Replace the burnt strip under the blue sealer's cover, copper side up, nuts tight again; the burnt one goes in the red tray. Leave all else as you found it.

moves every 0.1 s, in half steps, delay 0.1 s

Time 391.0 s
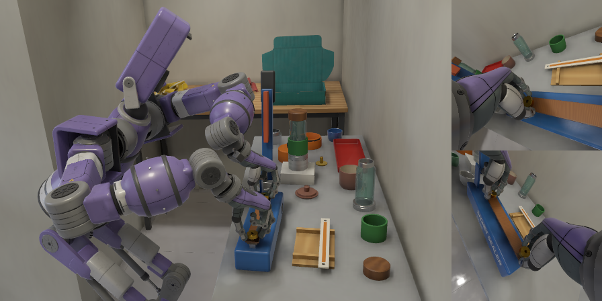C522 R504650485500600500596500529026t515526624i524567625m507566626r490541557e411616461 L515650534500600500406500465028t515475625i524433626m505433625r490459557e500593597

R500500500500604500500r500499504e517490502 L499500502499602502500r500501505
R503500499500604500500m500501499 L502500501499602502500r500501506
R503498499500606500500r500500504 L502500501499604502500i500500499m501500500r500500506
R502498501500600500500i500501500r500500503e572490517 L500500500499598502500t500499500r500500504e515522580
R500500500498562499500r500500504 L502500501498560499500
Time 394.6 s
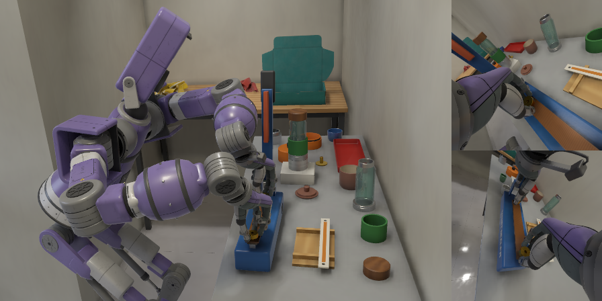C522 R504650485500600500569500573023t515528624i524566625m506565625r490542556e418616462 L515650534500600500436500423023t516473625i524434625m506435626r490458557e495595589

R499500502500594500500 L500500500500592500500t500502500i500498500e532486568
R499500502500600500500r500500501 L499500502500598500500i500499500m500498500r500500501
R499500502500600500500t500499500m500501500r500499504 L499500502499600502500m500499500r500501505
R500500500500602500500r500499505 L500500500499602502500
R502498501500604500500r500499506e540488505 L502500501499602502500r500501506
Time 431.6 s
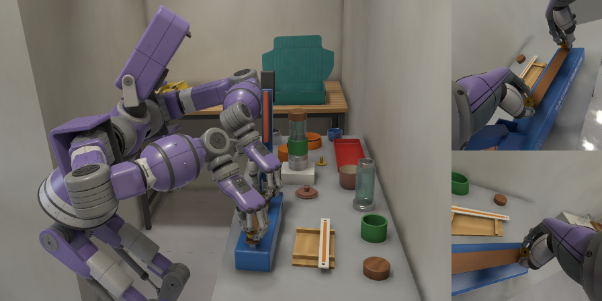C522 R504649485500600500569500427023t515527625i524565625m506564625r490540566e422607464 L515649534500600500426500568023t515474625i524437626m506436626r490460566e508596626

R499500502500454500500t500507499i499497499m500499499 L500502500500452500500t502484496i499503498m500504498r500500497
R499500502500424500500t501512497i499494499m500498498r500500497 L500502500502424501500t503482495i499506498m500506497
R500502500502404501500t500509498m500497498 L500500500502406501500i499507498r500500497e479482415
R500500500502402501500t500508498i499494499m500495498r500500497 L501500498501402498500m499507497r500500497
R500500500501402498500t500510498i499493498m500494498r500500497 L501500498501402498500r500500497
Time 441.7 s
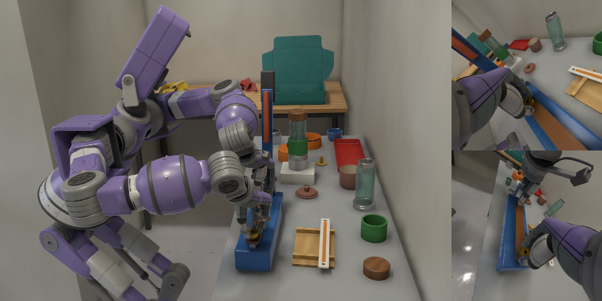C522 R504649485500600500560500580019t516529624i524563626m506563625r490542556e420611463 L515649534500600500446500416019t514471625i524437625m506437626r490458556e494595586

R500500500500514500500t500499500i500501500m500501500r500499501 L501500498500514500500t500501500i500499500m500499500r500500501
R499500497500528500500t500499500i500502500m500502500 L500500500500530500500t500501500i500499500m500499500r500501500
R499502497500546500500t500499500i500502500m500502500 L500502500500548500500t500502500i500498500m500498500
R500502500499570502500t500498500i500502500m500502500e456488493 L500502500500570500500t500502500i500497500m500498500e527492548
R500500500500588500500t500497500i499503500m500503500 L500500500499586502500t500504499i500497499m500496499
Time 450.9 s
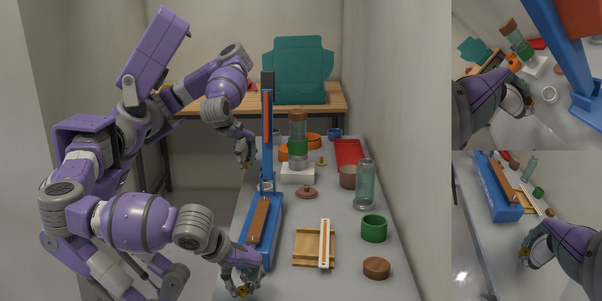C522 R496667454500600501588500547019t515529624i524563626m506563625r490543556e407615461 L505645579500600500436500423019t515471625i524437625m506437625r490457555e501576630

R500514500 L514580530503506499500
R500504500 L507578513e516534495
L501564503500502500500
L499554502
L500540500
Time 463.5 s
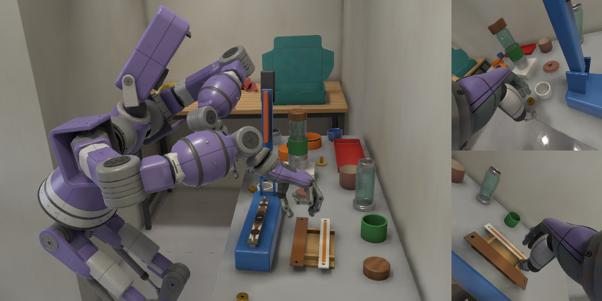C522 R534643496514598489599486498036t515521624i524572625m506572625r490541566e437605470 L501651576510599493419504441038t515480625i524427625m507427626r490459566e502579629

R491498403488478485500 L471466417490532484500
R491502403487480486500 L476470416488530485500
R492502410487482486500 L485474411490532488500
R493502427489486487500 L495480410499532493500e499518454
R495500441491488491500e479504493 L508488407506532501500e504528457
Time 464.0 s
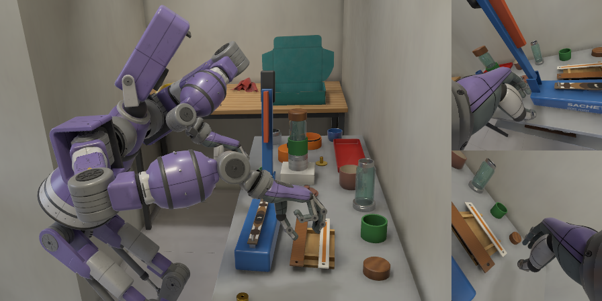C522 R533642470530594482595474518036t515521624i524572625m506572625r490541566e423609464 L495642552519596480406512467038t515480625i524427625m507427626r490459566e497573614

R496502455494490495500e484500496 L519496406512532506500
R498500470496494495500 L528502406516532508500
R498502486 L535508410516532508500
L540512415513532509500
L541514420513530509500e502540461
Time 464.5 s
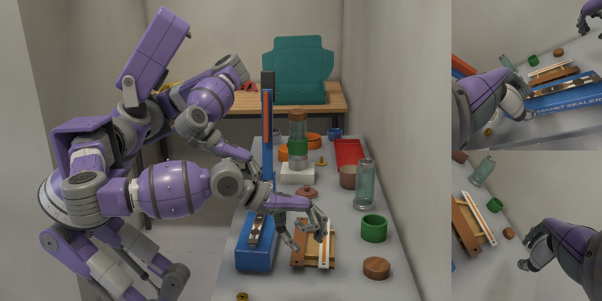C522 R532642461535591480592470525036t515521624i524572625m506572625r490541566e420610463 L501642527508599489400508498038t515480625i524427625m507427626r490459566e496579602

L537516429512526506500e505556460
L532518438511524506500e506564463
L526522455509518505500e504558471
L517522475505510503500e503544481
L508520488502506501500e505534491
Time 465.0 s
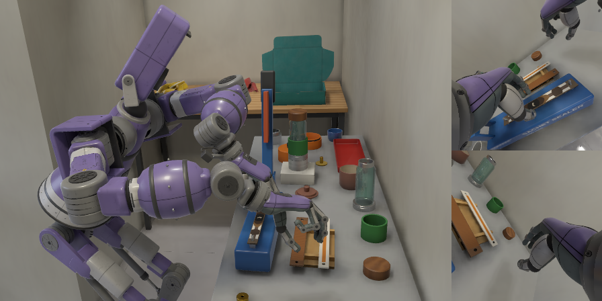C522 R532642462535592480592471525036t515521624i524572625m506572625r490541566e420610463 L509646511500600499402501519038t515480625i524427625m507427626r490459566e497593592

L503512495e505524496
Le503512499
L500502500500500500500e503512499
Le503512499
hold
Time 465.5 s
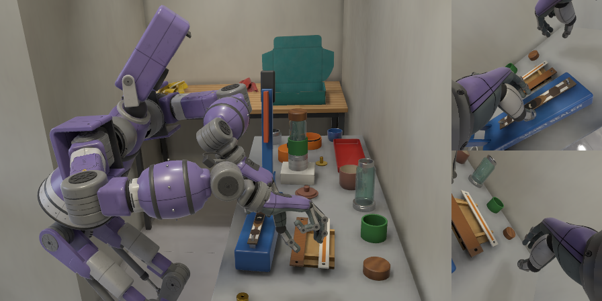C522 R532642462535592480592471525036t515521624i524572625m506572625r490541566e420610463 L509649510500600500402500521038t515480625i524427625m507427626r490459566e498599590

L502502501
hold
hold
hold
L500514500t500496500i500501500m500502500
L500528500t500491499i500504500m499504499r500500499
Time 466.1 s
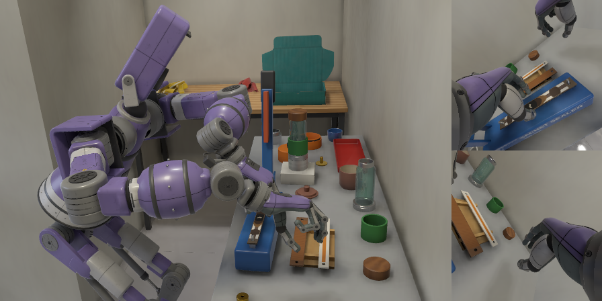C522 R532642462535592480592471525036t515521624i524572625m506572625r490541566e420610463 L510649510500600500402500521038t515480625i524427625m507427626r490459566e498600590

L498528499t500496499i500502499m500502499r500501500
L498522499t500501500i500501500
Li500499500m500499500
hold
L500500500
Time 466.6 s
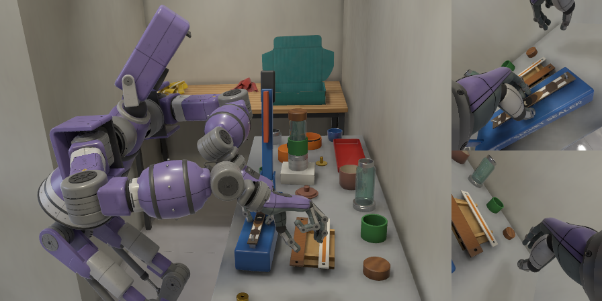C522 R532642462535592480592471525036t515521624i524572625m506572625r490541566e420610463 L509655510500600500402500521033t515477625i524429625m506429625r490460566e498603590

hold
Lt500496500i500502500m500502501
Lt500494500i500504500m500504501
Li500504500m500504500
Lt500495500i500504500m500506500
Lt500496500i500504500m500506500
Lt500498500i500505500m500502500
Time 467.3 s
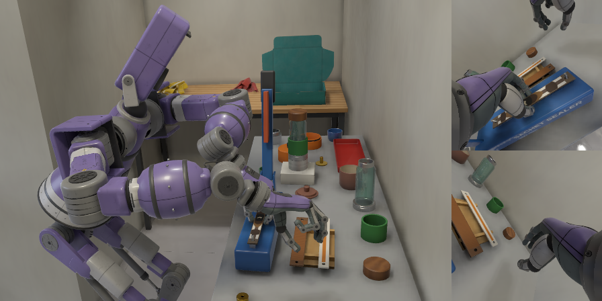C522 R532642462535592480592471525036t515521624i524572625m506572625r490541566e420610463 L509655510500600500402500521022t515471625i524434625m506434626r490460566e498603590

Lt500500499i500502500m500499499
Lt500493498m500504498
Lt501487497i499503499m500507498r500499497
Lt501483496i499506498m500509498r500500497
L500498500t501485496
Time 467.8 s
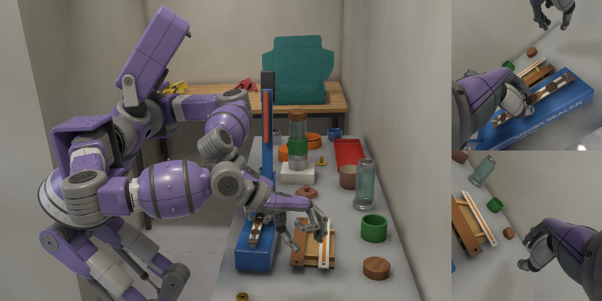C522 R532642462535592480592471525036t515521624i524572625m506572625r490541566e420610463 L509655510500600500402500521020t515470624i524435626m506435626r490460564e498603590

L500490500i499507498m499508497r500500497
L500480500
L500470500r500500497
R502500501 L499460502r500499497
R506500510502502501500 L497448505502498501500
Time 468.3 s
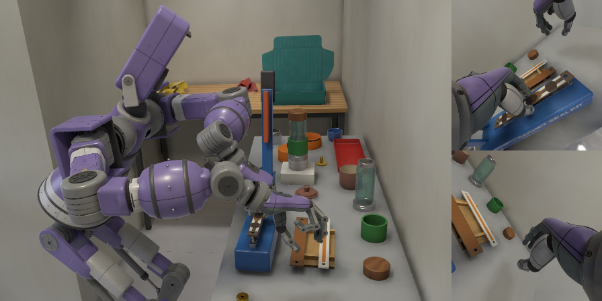C522 R532642462535592480592471525036t515521624i524572625m506572625r490541566e420610463 L509650510500600500402500521019t515470625i524435625m506436626r490460560e498601590

R510500523503506504500 L494438511r500499497e495462506
R516498535505508507500 L483434529503498499500e498454517
R522498545507510508500 L473436549505496498500e497436532
R529498558509514509500 L463450567504494500500m500508497r500499499e502440544
R532498568511516510500 L455464578504496500500e508458549
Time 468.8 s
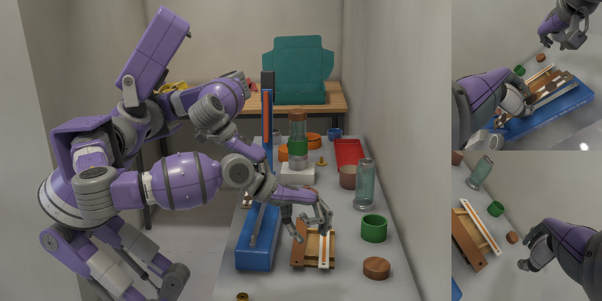C522 R536642470528594482595474517036t515521624i524572625m506572625r490541566e425609464 L505633518501600503402500518019t515470625i524435625m506436626r490459557e497590594

R537500577513518514500 L453476586504496500500e513472554
R540502584514520516500 L457486592506494501500e504458558
R542506585514522516500 L466492597506494501500e503458564
R539518581513522514500 L477492601506496501500e508474572
R530540563513520514500 L491494601506496501500e512490576
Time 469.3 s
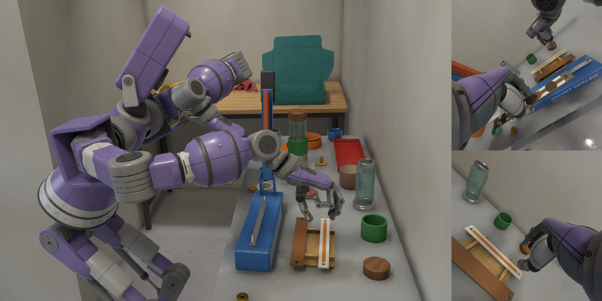C522 R546643492513599490599487496036t515521624i524572625m506572625r490541566e443604473 L494628542501600506401500514019t515470625i524435625m506436626r490458556e499579610

R522560541511518513500 L501496602507494499500e512496581
R513564523511516510500 L508496601507494499500e509498588
R506558510509514509500 L514496599506496501500
R503548504505510507500 L520498600506496501500
R502534501504506505500 L524498602504494500500
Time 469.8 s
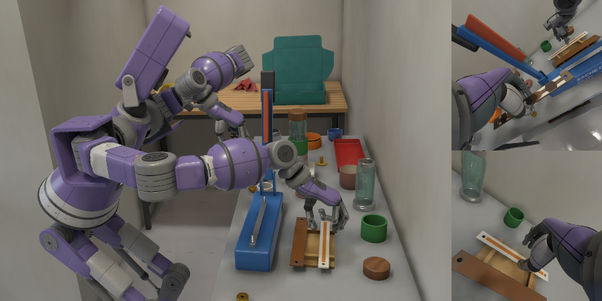C522 R550659501501600499598499480036t515521624i524572625m506572625r490541566e453608481 L495627570501599511401500510019t515470625i524435625m506436626r490458556e501578633

R500518500 L526498597504494500500
L529498596507496499500e481520603
L532498595507496499500e473524601
L535498597504496500500e465534606
L536498595e457540601
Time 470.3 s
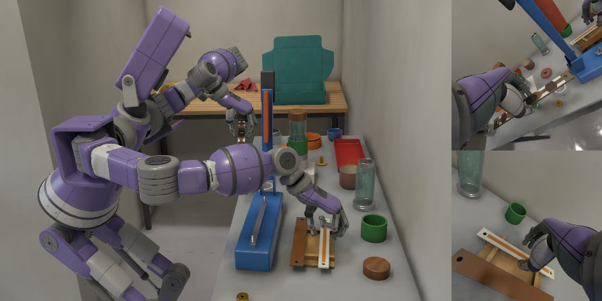C522 R550662501500600500598500479036t515521624i524572625m506572625r490541566e454611481 L503626597501599515400500506019t515470625i524435625m506436626r490458556e497584661

L538498596500498500500e449548599
L540498593498500499500e443556592
L543500592496500500500
R500500500 L546502594496502500500
L550504591496502500500
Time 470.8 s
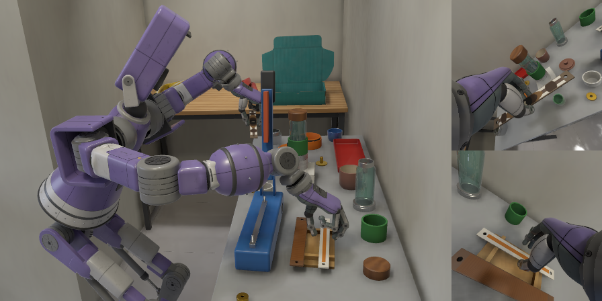C522 R550662501500600500598500479036t515521624i524572625m506572625r490541566e454611481 L513626622501599513400500505019t515470625i524435625m506436626r490458556e482598688

L556504588496502500500
L559506582496502500500m500509496r500499500
L565510579494502499500
L572514573494502499500
L578518563496502500500
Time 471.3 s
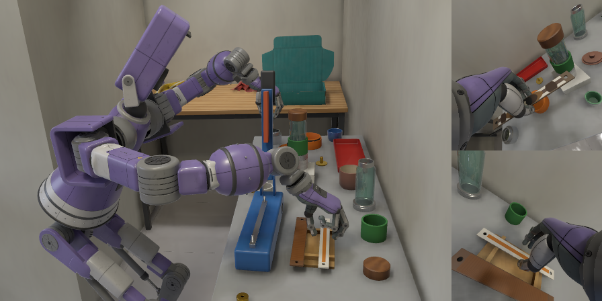C522 R550662501500600500598500479036t515521624i524572625m506572625r490541566e454611481 L529628645500600507400500507019t515470625i524435625m507436625r490457556e466609700

L583522552496502500500
L589526537494504499500
L592528523494504499500
L596532507494502499500
Re498500499 L597536491494502499500e554486465
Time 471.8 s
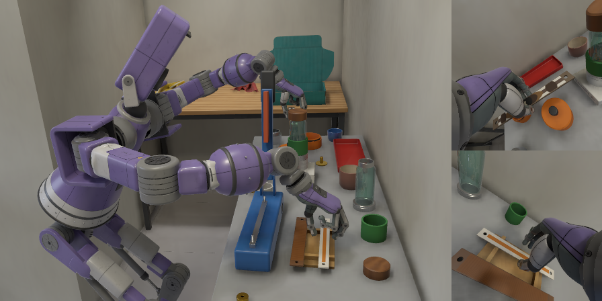C522 R550662501500600500598500479036t515521624i524572625m506572625r490541566e454611481 L553635657500600502400499510019t515470625i524435625m507436625r490457556e468610699

L593538481494502499500
L594536474494502499500
L592540471496502500500
L593540469494502499500
L590540470494502499500
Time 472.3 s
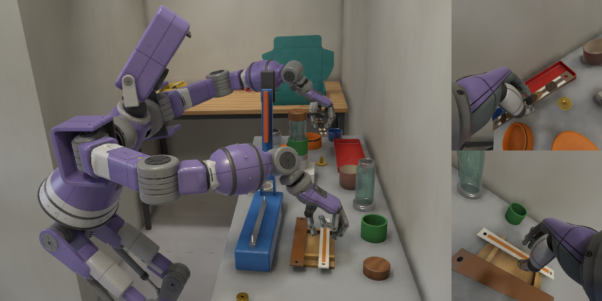C522 R550662501500600500598500479036t515521624i524572625m506572625r490541566e454611481 L578645652499600497401499512019t515470625i524435625m507436625r490457556e485608688

L585540470494502499500
L572540474
L559538477496502498500
L538538484496502498500
L517532489
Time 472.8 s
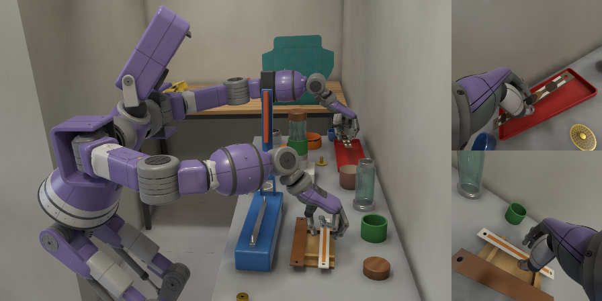C522 R550662501500600500598500479036t515521624i524572625m506572625r490541566e454611481 L597656647498600492401499514019t515470625i524435625m507436625r490457556e500611668

L505522494
hold
L500502496
hold
hold
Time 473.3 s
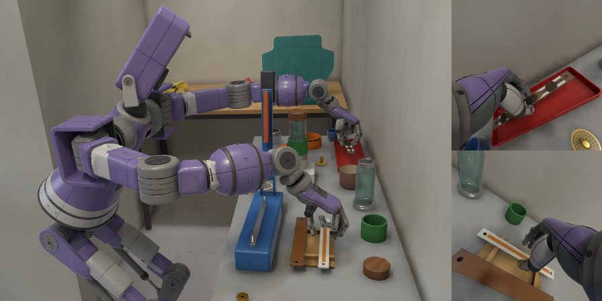C522 R550662501500600500598500479036t515521624i524572625m506572625r490541566e454611481 L598660646499600492401500514019t515470625i524435625m507436625r490457556e502614665

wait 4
L498498499
hold
L500498500
Le501492498
hold
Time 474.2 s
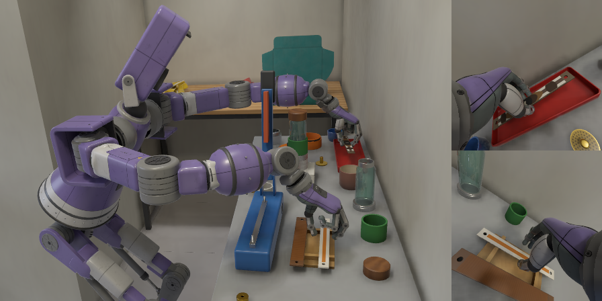C522 R550662501500600500598500479036t515521624i524572625m506572625r490541566e454611481 L598659646499600492401500514019t515470625i524435625m507436625r490457556e502614666

R500502500t500501500i500499500 L500502500
R500514500m501499500 L501514498
R499526502 L502526496
R499528502 L503536495500502500500
R500520500 L503538495
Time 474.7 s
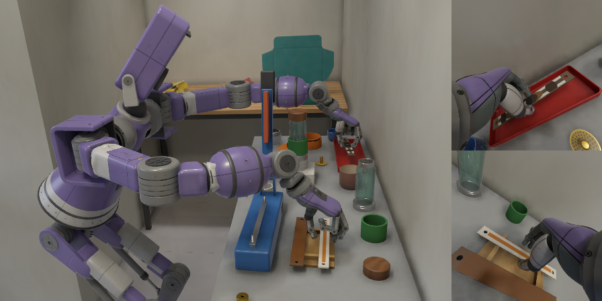C522 R550665501500600500598500479034t515522624i524571625m507571625r490541566e454612481 L598662646499600492401500514019t515470625i524435625m507436625r490457556e502614665

R500510500 L500530496
L499522497
R500500500 L500512500
hold
hold
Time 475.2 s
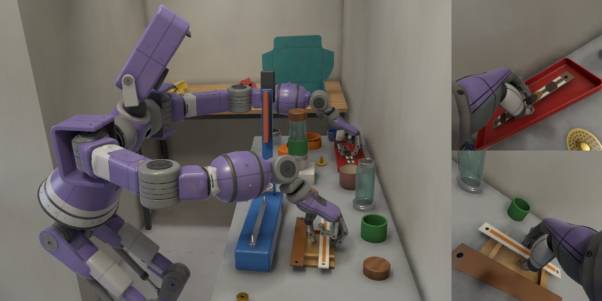C522 R550668501500600500598500479034t515522624i524571625m507571625r490541566e454613481 L599670645499600492401500515019t515470625i524435625m507436625r490457556e502618664

hold
Rt500505500i500495500m500495500 Lt500493498i500503499m500504498
Lt501500500i500501500m500501500
Ri500495500m500495500 Lt500501500i500499500m500499500
Rt499504500i500495500m500495500 Lt500501500i500498500m500498500
Rt499504500i500495500m500495500 Lt500501500i500497500m500497500
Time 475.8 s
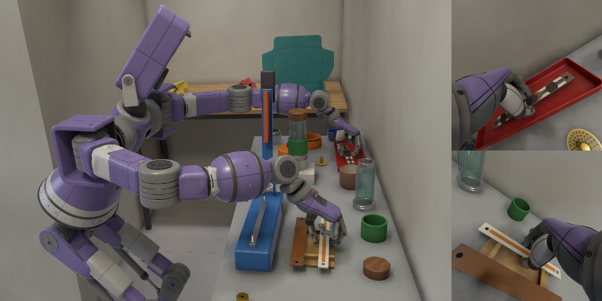C522 R550668501500600500598500479024t516527624i524566625m507566625r490541566e455613481 L599669645499600492401500515023t516472625i524435625m507435625r490457556e502618664

Rt500499500i500494500m500494500 Lt500502500i500497500m500497500
Rt500504499i500498499m499498499 Lt500508500i500492500m500492500r500502504
Rt501510497i499497498m499497498r500500498 Lt500509500i500492500m500492500r500501505
Rt502517495i499496498m499496497r500500497 Li500494500r500501505
Lr500501505
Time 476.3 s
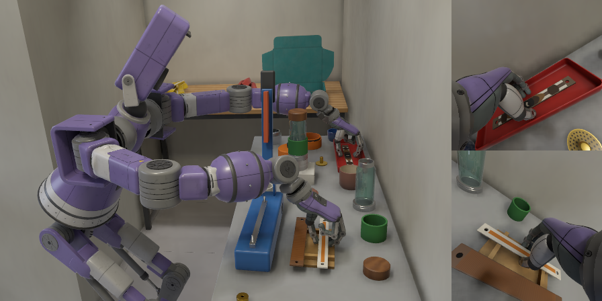C522 R550668501500600500598500479021t515528624i524563625m506563625r490541565e455613481 L599669645499600492401500515039t516480625i524426625m507426625r490458560e502617664

Rt501514496i499493498m500494497r500500497 Lr500501504
Rt501513497r500500497 Lr500501504
R500492500m500493498
R500480500r500501497
R500462500 L500498500t499500500
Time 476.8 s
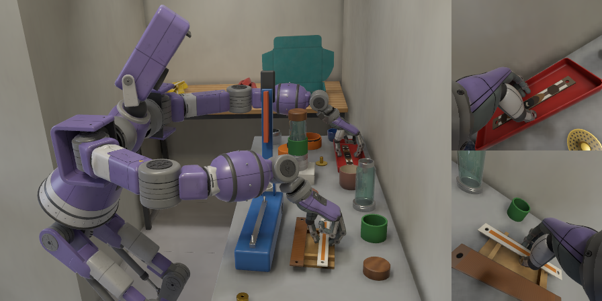C522 R550667501500600500598500479020t515529624i524563625m506563625r490541560e454613481 L599669645499600492401500515042t516482625i524425625m507425625r490459566e502618664

R497446501
R489434503r500501498 L500490500
R477424506e485456490 L500478500
R452432509 L496466500
R425454515r500501499 L486456502498498499500
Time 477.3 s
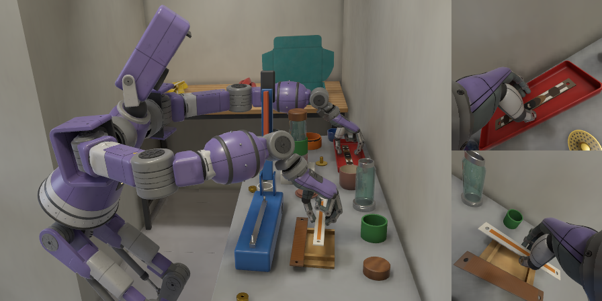C522 R546650502500600500598500479020t515529624i524563625m506563625r490542557e452606480 L599666645499600492401500515042t515482625i524425625m507425625r490459566e502617664

R407478519 L468450501499492497500
R403492522 L444450505500486496500e454468575
R410500521 L425448506498480495500
R424502517 L418446507498478495500
R437502513 L412444504498478495500
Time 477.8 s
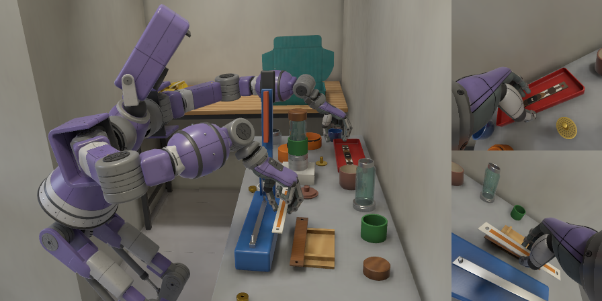C522 R522646507501600500598499479020t515529624i524563625m506563625r490543556e437603470 L585653646504600491400504502042t515482625i524425625m507425625r490459566e493610679

R454502510 L411446501498478495500
R471502508 L407450497498478495500
R487500503 L405458492500478496500
L403468483500478496500
R500500500 L402480476500480496500
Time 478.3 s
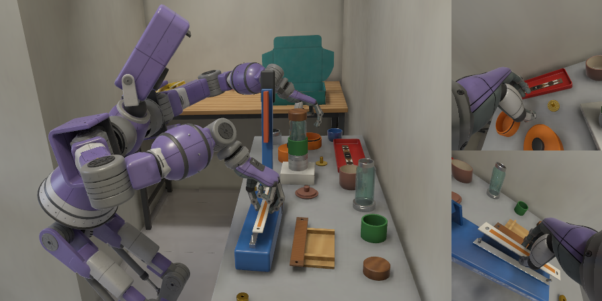C522 R513646509500600500598500479020t515529624i524563625m506563625r490543556e430604467 L561639645513599492402511481042t515482625i524425625m507425625r490459566e477609694

L403492466499478497500
L408504457498478499500
L411512445499478502500
R500500500 L420516436501478507500
L428520427502478510500
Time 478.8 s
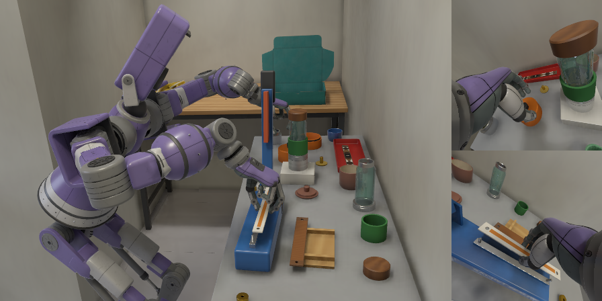C522 R513646509500600500598500479020t515529624i524563625m506563625r490543556e430604467 L536639634517598494409514462042t515482625i524425625m507425625r490459566e473609696

L436524420503478513500e579466426
Re499490502 L442526412503478513500e585452409
L452524410502480510500e577444398
L454528406502480510500e570438383
L457530408502478510500e555436376
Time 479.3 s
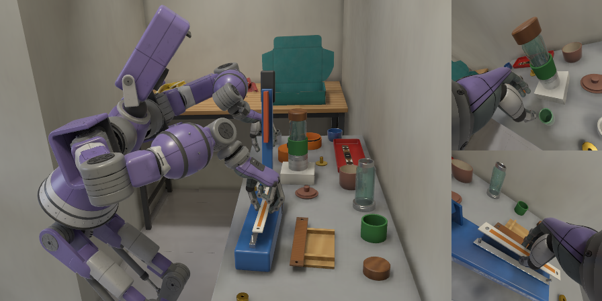C522 R513646509500600500598500479020t515529624i524563625m506563625r490543556e430602467 L520646611510599498417507444042t515482625i524425625m507425625r490459566e494600676

L458534411502478510500e540438370
L464536421500478509500e526458380
L470540432498480508500e518480399
L477546448499484506500e512492416
Rt500513496m500493497 L486546466500488504500e510504442
